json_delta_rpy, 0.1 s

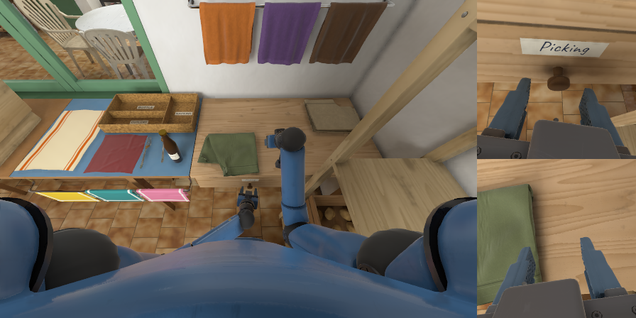R 546 -156 967, 59 4 -81, 7 -100 0, 55. L 416 -55 717, 78 -12 -62, -16 -99 0, 59. Base. Head 0 58. Camera 99 0 1539, 53 0 -85, 0 -100 0

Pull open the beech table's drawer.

{"left": {"position": {"x": 4.8, "y": -1.0, "z": -3.9}}}
